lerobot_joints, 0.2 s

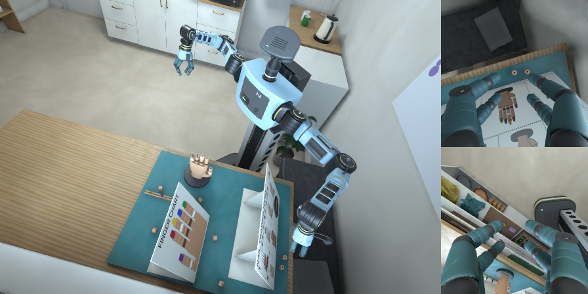R joints 111 120 -86 129 -79 102 19, 282 -441 228, 17 13 -98, -98 15 -16, 31, tips 19 -24 131, 19 24 131, -19 23 131, -19 -24 131. L joints 103 98 -95 89 -108 98 16, 340 648 181, -5 26 -96, 89 46 7, 39, tips 19 28 131, 19 -28 132, -19 -28 132, -19 28 132. Torso joints 700. Base. Camera 831 595 1051, -43 -44 -79, -83 54 15
{"right_j1.pos": 110.5, "right_j2.pos": 120.0, "right_j3.pos": -86.2, "right_j4.pos": 128.8, "right_j5.pos": -78.6, "right_j6.pos": 102.0, "right_j7.pos": 19.4, "right_grip.pos": 28, "right_thumb_x.pos": 18.6, "right_thumb_y.pos": -23.8, "right_thumb_z.pos": 130.7, "right_index_x.pos": 18.6, "right_index_y.pos": 23.6, "right_index_z.pos": 130.9, "right_middle_x.pos": -18.6, "right_middle_y.pos": 23.5, "right_middle_z.pos": 130.8, "right_ring_x.pos": -18.6, "right_ring_y.pos": -23.5, "right_ring_z.pos": 131.0, "left_j1.pos": 103.3, "left_j2.pos": 98.3, "left_j3.pos": -95.1, "left_j4.pos": 88.5, "left_j5.pos": -107.6, "left_j6.pos": 98.2, "left_j7.pos": 15.9, "left_grip.pos": 35, "left_thumb_x.pos": 18.6, "left_thumb_y.pos": 27.7, "left_thumb_z.pos": 131.5, "left_index_x.pos": 18.6, "left_index_y.pos": -27.9, "left_index_z.pos": 131.6, "left_middle_x.pos": -18.6, "left_middle_y.pos": -27.9, "left_middle_z.pos": 131.6, "left_ring_x.pos": -18.6, "left_ring_y.pos": 28.0, "left_ring_z.pos": 131.6, "t1.pos": 699.7, "forward.pos": 0.0, "left.pos": 0.0, "turn_left.pos": 0.0}

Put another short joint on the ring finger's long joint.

{"right_j1.pos": 110.5, "right_j2.pos": 119.9, "right_j3.pos": -86.1, "right_j4.pos": 128.7, "right_j5.pos": -78.6, "right_j6.pos": 102.0, "right_j7.pos": 19.4, "right_grip.pos": 28, "right_thumb_x.pos": 18.6, "right_thumb_y.pos": -24.5, "right_thumb_z.pos": 130.7, "right_index_x.pos": 18.6, "right_index_y.pos": 23.8, "right_index_z.pos": 130.9, "right_middle_x.pos": -18.6, "right_middle_y.pos": 23.8, "right_middle_z.pos": 130.9, "right_ring_x.pos": -18.6, "right_ring_y.pos": -23.6, "right_ring_z.pos": 130.9, "left_j1.pos": 96.2, "left_j2.pos": 84.6, "left_j3.pos": -101.0, "left_j4.pos": 64.1, "left_j5.pos": -100.3, "left_j6.pos": 92.0, "left_j7.pos": 30.3, "left_grip.pos": 28, "left_thumb_x.pos": 18.6, "left_thumb_y.pos": 22.5, "left_thumb_z.pos": 130.5, "left_index_x.pos": 18.6, "left_index_y.pos": -21.8, "left_index_z.pos": 130.6, "left_middle_x.pos": -18.6, "left_middle_y.pos": -21.8, "left_middle_z.pos": 130.6, "left_ring_x.pos": -18.6, "left_ring_y.pos": 21.4, "left_ring_z.pos": 130.6, "t1.pos": 699.7, "forward.pos": 0.0, "left.pos": 0.0, "turn_left.pos": 0.0}
